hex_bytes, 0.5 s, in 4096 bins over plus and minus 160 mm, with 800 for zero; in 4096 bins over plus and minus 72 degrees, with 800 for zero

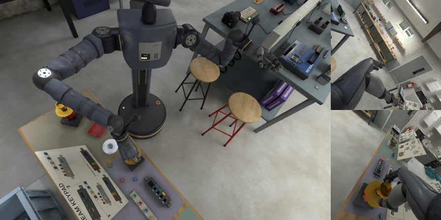R -48 829 187, -1 100 1, 61 1 -80, 51, tips 14 14 124, 23 80 126, 6 80 125, -10 41 65, -21 39 60. L 554 478 520, 17 3 -99, -98 -14 -17, 96, tips 15 12 123, 21 -106 124, 4 -106 125, -13 -107 122, -28 -104 102. Base. Camera 1847, 13 87 47, 99 -14 0

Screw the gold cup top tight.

8028058008017F53CF770800800800800800800800800800800800800800800800800800800800800800000800800800800800800800800800800800800800800800800800800
